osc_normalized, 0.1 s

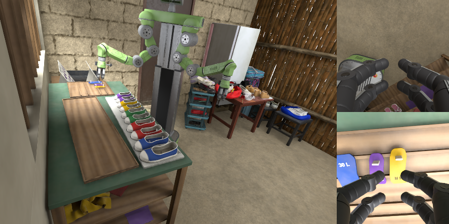R 324 -486 882, 10 -8 -99, 67 74 1, 22, tips 19 -19 147, 18 19 147, -18 20 147, -18 -20 147. L 200 564 930, 0 0 -100, 96 27 0, 12, tips 18 15 147, 18 -14 147, -18 -14 147, -18 14 147. Base. Camera 1630 598 1420, -86 -27 -44, -36 92 13

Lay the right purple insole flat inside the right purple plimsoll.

[-0.033, -0.036, -0.008, 0.000, 0.000, 0.000, 0.64, 0.000, 0.000, 0.000, 0.000, 0.000, 0.000, 0.000, 0.000, 0.000, 0.000, 0.000, 0.000, 0.000, 0.000, 0.000, 0.000, 0.000, 0.000, 0.80, 0.000, 0.000, 0.000, 0.000, 0.000, 0.000, 0.000, 0.000, 0.000, 0.000, 0.000, 0.000, 0.000, 0.000, 0.000]
